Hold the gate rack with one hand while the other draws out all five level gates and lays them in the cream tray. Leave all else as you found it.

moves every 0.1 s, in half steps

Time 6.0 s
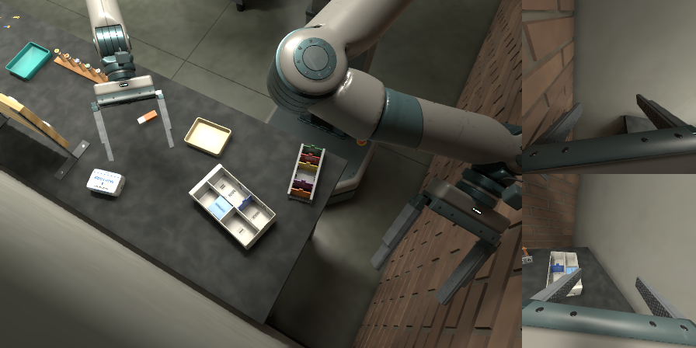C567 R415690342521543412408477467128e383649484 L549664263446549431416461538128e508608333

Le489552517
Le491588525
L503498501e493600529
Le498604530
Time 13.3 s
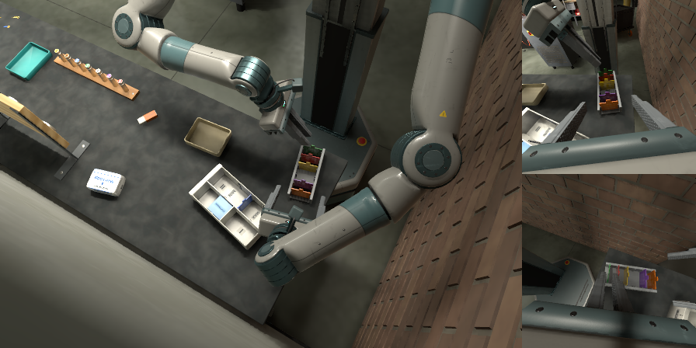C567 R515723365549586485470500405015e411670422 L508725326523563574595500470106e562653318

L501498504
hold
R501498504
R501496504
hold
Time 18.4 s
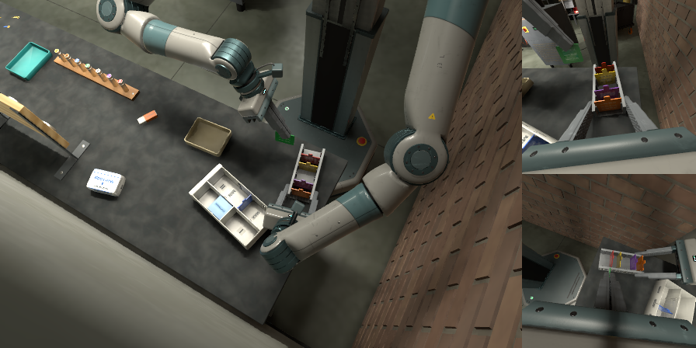C567 R499718367544585472466487407001e400665434 L510741334523563574595500470069e562662323

R375514525479506509500e433462619
R376518527479506509500e440458619
R376520527479506509500e449456618
R375520525479506509500e456454618
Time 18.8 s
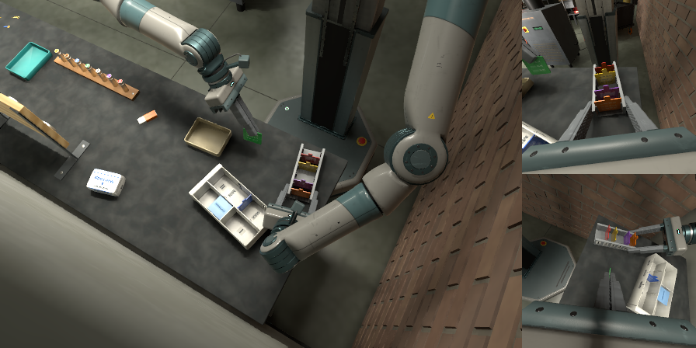C567 R477721371538583460464473411001e389658456 L510741334523563574595500470069e562662323

R375518525479508509500e465452614
R375518525479508509500e472452610
R380520525479508509500e478454601
R396530521479506509500
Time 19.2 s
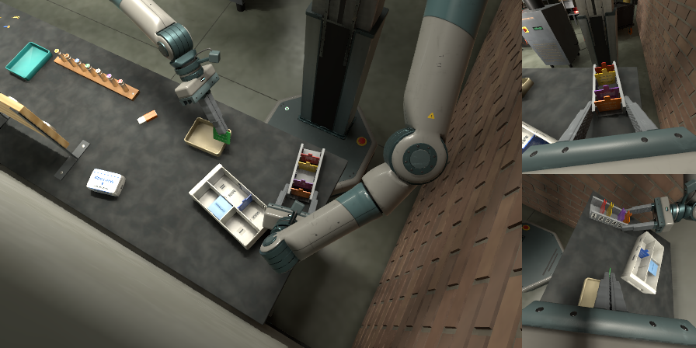C567 R454725375532579448462461416001e383650475 L510741335523563574595500470069e562662323

R416540518481506508500
R445548510486504507500
R467546508489504505514
R487530502
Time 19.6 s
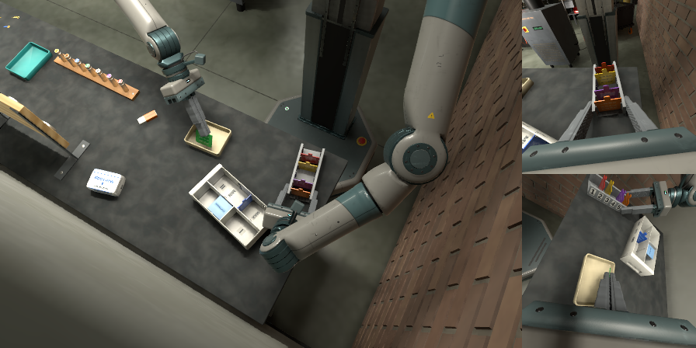C567 R442733377528575440461451422006e383649485 L510741335523563574595500470069e562663323

R497514502497502502500
hold
hold
hold
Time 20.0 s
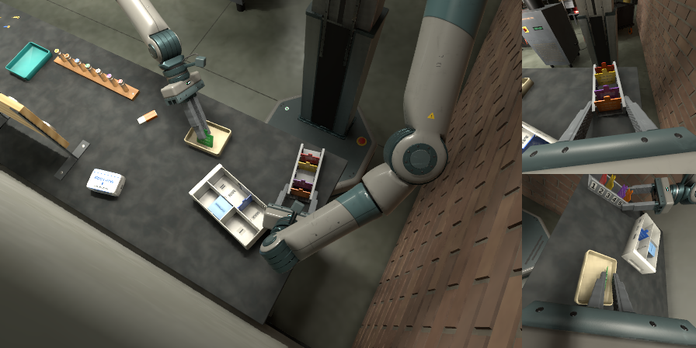C567 R441735377527574439461450423015e384651486 L510741334523563574595500470069e562663323

R506498506
R512500518
R518502531
R525504541e514512536
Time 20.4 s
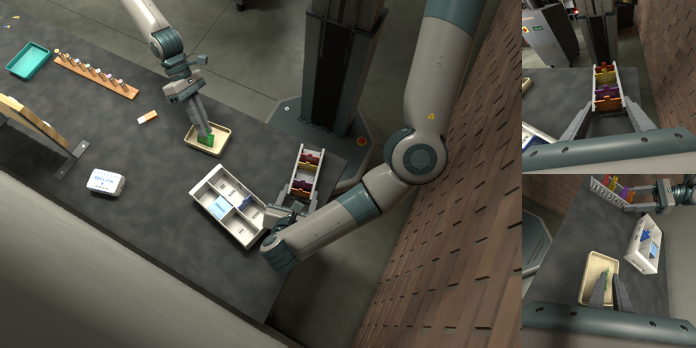C567 R442735379527574439461450423015e385651488 L510741334523563574595500470069e562663323

R523504542e519516540
R518502531e517514532
hold
hold
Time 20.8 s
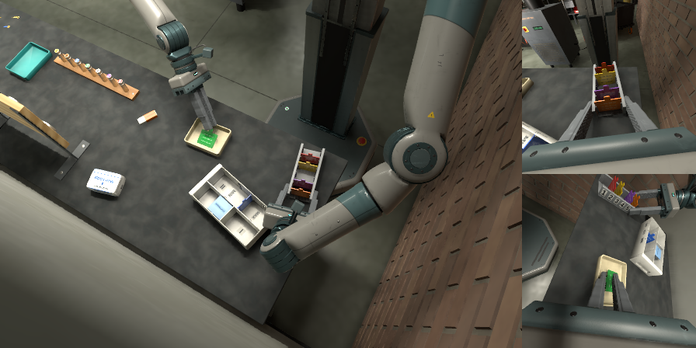C567 R446735385527574439461450423015e387653494 L510741335523563574595500470069e561662323

hold
hold
hold
R504498502
hold
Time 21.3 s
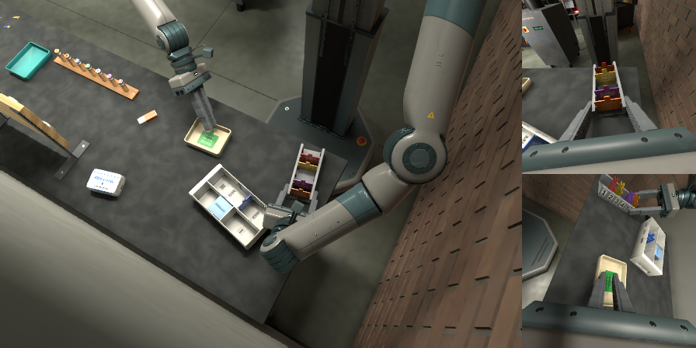C567 R446736385527574439461450423015e388653494 L510741334523563574595500470069e561662323

hold
hold
R512476497503498498500
R528454491508498497500
R558446478513496494500
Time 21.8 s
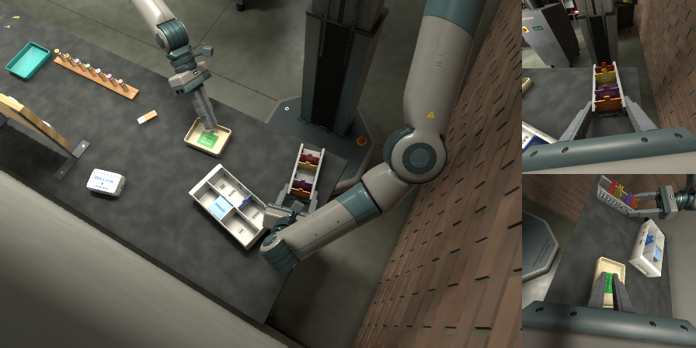C567 R447732385528575440461452422015e387652493 L510741335523563574595500470069e561662323

R588456466519494492500
R610472456522492490500e510550385
R622484453525492491500e521560369
R625494450525492491500e532562361
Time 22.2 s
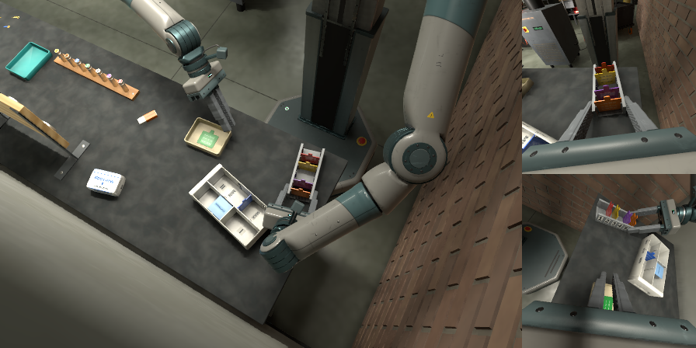C567 R464727378534580451462464415015e388659476 L510741335523563574595500470069e561662323

R627496452524492489500e543558359
R624496451524492489500e550550359
R624496451524492489500e557542359
R624494451522492490500
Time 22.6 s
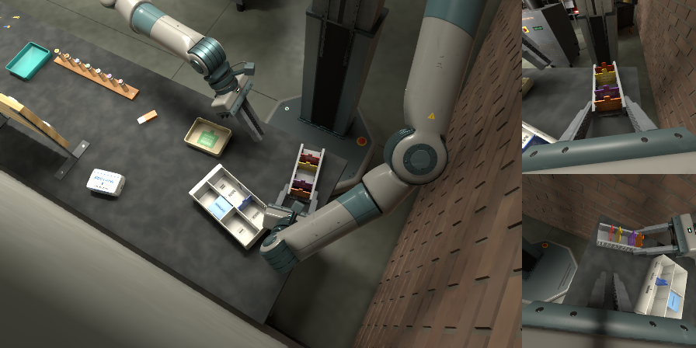C567 R485727369541584465464479409015e397669452 L510741334523563574595500470069e562662323

R624494451522492490500
R625494453522492490500
R620496454522492490500
R600510462517494493500
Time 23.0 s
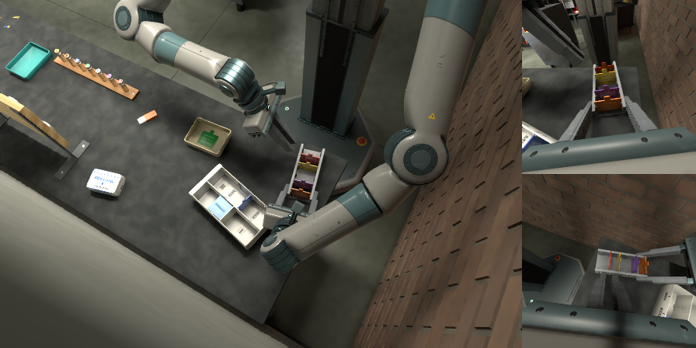C567 R507726361548585479468494405015e411675430 L510741334523563574595500470069e562662323

R578528472511496495500
R552542485
R537542490
R519530497
